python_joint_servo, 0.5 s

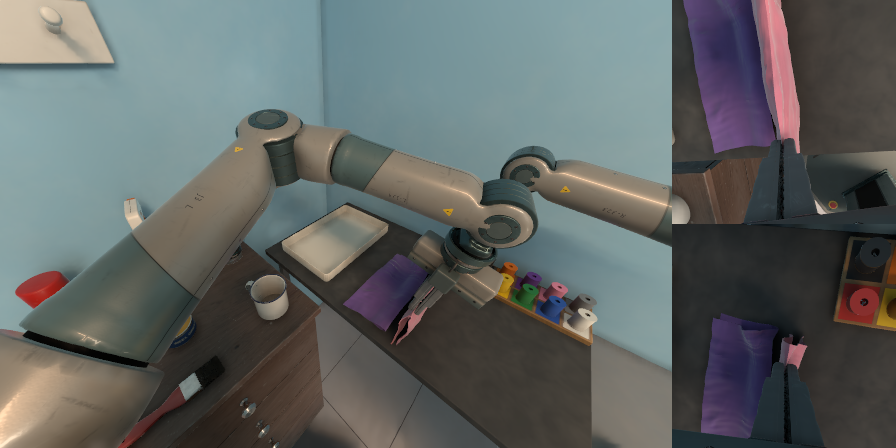R joints 94 45 -84 106 -86 85 -88, 618 -198 971, 11 19 -98, -50 -84 -22, 2. L joints 106 -2 -94 106 -79 93 -104, 448 -94 971, 11 18 -98, -51 -84 -21, 2. Torso joints 639. Base. Head 11 36. Camera 142 16 1381, 79 16 -59, 20 -98 0
right.servo_j([1.640, 0.789, -1.474, 1.845, -1.492, 1.478, -1.538])
right.gripper.move(0.002)
left.servo_j([1.845, -0.040, -1.638, 1.856, -1.385, 1.628, -1.816])
left.gripper.move(0.002)
torso.move(0.639)
base.move(0.000, 0.000, 0.000)
head.move(0.200, 0.621)

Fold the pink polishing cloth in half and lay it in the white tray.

right.servo_j([1.600, 0.895, -1.461, 1.926, -1.511, 1.425, -1.564])
right.gripper.move(0.000)
left.servo_j([1.839, -0.147, -1.662, 1.806, -1.391, 1.640, -1.765])
left.gripper.move(0.000)
